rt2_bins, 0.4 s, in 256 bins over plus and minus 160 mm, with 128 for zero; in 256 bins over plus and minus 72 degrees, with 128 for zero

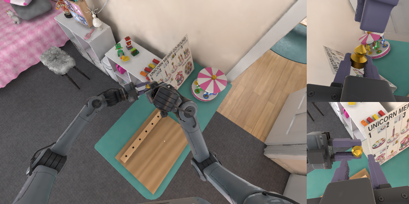R 496 -26 346, 61 17 -77, 38 -92 9, 40. L 544 -9 281, 29 -96 -7, -76 -18 -62, 28. Base. Head -6 69. Camera 215 -6 888, 36 -4 -93, -10 -100 0

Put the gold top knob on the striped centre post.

0 127 128 143 128 128 128 146 128 128 143 128 128 128 255 128 128 128 128 128
